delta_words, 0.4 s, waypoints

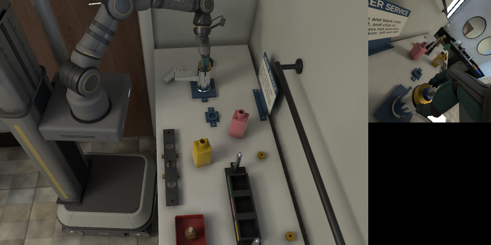R 79 867 929, 1 100 0, -2 0 -100, 41, tips 12 11 104, 17 65 105, 3 64 105. Base. Camera 1007, 0 80 60, 100 0 0

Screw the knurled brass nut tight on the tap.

R away 2 cw 40 close 15t503521496i500486497m500491498 B500500500
